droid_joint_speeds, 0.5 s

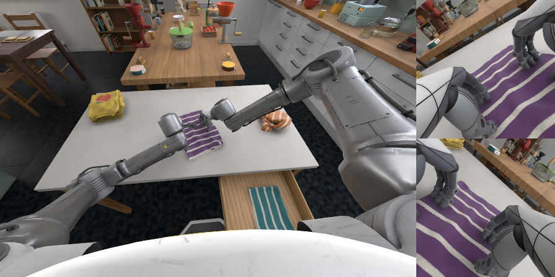R joints 85 39 -118 99 22 -31 105, 661 -35 817, -3 8 -100, 91 42 1, 39, tips 14 23 134, 25 78 135, 6 78 135, -11 79 131. L joints 34 28 -53 110 9 -89 77, 617 93 821, 3 -8 -100, -98 -19 -1, 39, tips 14 -23 134, 25 -78 135, 6 -78 136, -11 -80 132. Torso joints 723. Base. Camera 130 -6 1413, 60 -5 -80, -9 -100 0

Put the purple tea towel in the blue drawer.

[-0.01, 0.00, 0.00, 0.00, 0.00, 0.00, 0.00, 0.92, 0.006, 0.047, -0.010, -0.003, -0.025, -0.004, 0.000, -0.013, -0.002, 0.000, -0.014, 0.000, -0.01, 0.00, 0.00, -0.01, -0.01, 0.02, 0.00, 0.83, 0.001, -0.028, -0.004, 0.000, 0.014, -0.002, 0.000, 0.011, -0.002, -0.002, 0.018, 0.000, 0.000, 0.000, 0.000, 0.000]
